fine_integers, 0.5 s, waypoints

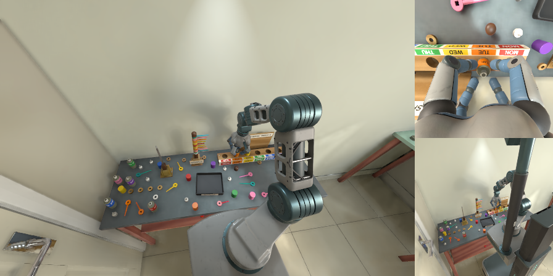R 509 -157 91, 8 -1 -100, 77 64 5, 43, tips 0 -31 158, 31 0 158, 0 31 157, -31 0 157. Base. Camera 17 145 788, 66 -16 -73, -23 -97 0
50922,-15727,9124,13039,27770,391,4329,0,-3117,15778,3110,0,15761,0,3113,15724,-3093,0,15747,0,0,0

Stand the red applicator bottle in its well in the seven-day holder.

48720,-11726,11999,13047,27783,382,4369,0,-3141,15785,3137,0,15788,0,3136,15797,-3115,0,15776,1,0,1
